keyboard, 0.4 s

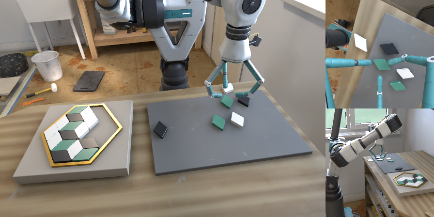R 180 435 567, 0 100 0, 0 0 -100, 48, tips 0 -31 168, 26 15 168, -26 15 168. Base. Camera 458, -3 63 77, 100 5 0

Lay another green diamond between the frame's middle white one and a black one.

> f5
